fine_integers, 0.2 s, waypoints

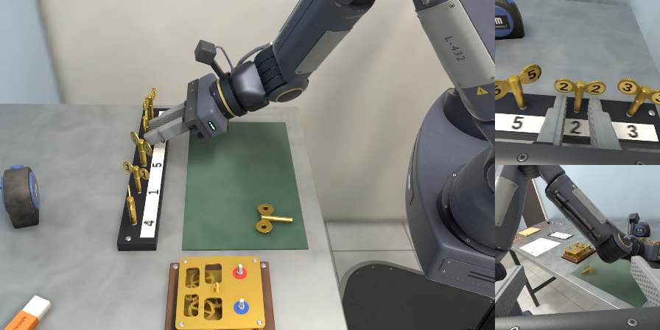R 272 -74 240, 29 96 -7, 94 -30 -16, 110. L 591 200 36, 81 33 -49, 37 -93 0, 22. Base. Camera 265 748 510, 22 -72 -65, -94 -33 5
27198,-7448,24029,-15345,-9575,-12665,11000,59069,19955,3643,-25080,-4840,-14678,2189,0,0,0

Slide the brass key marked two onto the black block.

27216,-7453,24024,-15342,-9582,-12673,11000,58352,19689,4154,-25080,-4837,-14680,2189,5,7,0
